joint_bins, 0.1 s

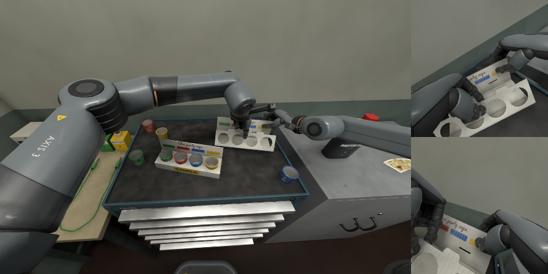R joints 63 96 -80 103 -76 7 -160, 616 -266 73, 33 41 -85, 94 -3 35, 0, tips 18 50 121, 25 66 124, 6 59 124, -13 57 120. L joints 98 26 -82 73 -99 62 -109, 563 -167 72, -16 -21 -96, -98 10 15, 0, tips 17 -39 123, 24 -54 125, 6 -45 64, -14 -42 57. Torso joints 663. Camera 132 1 463, 73 0 -69, 0 -100 0

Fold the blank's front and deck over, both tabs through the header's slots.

128 128 128 128 128 128 128 0 128 128 128 128 128 128 128 128 128 128 128 128 133 131 124 143 114 128 153 0 128 128 128 128 128 128 128 128 128 128 128 128 128
